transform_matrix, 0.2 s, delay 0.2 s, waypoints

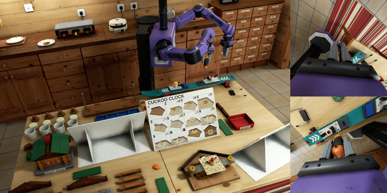R 363 -129 228, 0 -4 -100, -99 -15 0, 33. L 535 141 168, 0 0 -100, 70 -71 0, 12. Base. Camera 246 -1825 1078, -17 80 -57, 98 17 -6
right matrix: 0.145 -0.989 0.002 0.363 -0.989 -0.145 -0.037 -0.129 0.037 0.003 -0.999 0.228; gripper: 0.033
left matrix: 0.711 0.703 0.002 0.535 0.703 -0.711 0.001 0.141 0.002 0.000 -1.000 0.168; gripper: 0.012
base: 0.000 0.000 0.000

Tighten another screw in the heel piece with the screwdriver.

right matrix: -0.096 -0.995 -0.008 0.364 -0.995 0.096 -0.036 -0.129 0.037 0.004 -0.999 0.235; gripper: 0.000
left matrix: 0.713 0.702 -0.003 0.536 0.702 -0.713 0.001 0.140 -0.001 -0.003 -1.000 0.169; gripper: 0.000
